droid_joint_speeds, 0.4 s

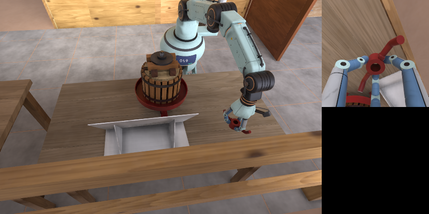R joints -8 57 44 -2 69 69, 656 94 144, 0 0 -100, 49 -87 0, 36, tips 0 -26 147, 23 14 146, -20 13 146. Torso joints 226. Base. Camera 1084 -305 809, -64 8 -76, 11 99 2

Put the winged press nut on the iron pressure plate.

[0.19, -0.75, 0.96, 0.04, -0.22, -1.17, 0.85, 0.000, 0.000, 0.000, 0.000, 0.000, 0.000, 0.000, 0.000, 0.000, 0.000, 0.000, 0.000, 0.000]
